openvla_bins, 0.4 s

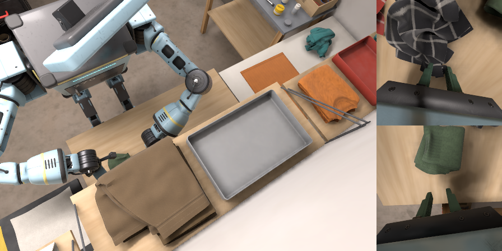R -393 202 1104, -11 34 93, 67 72 -19, 34. L -138 168 1220, 8 53 84, -69 -58 43, 31. Base. Camera 1988, 10 -35 -93

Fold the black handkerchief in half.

128 128 128 128 128 128 78 128 128 127 128 127 128 79 128 128 128
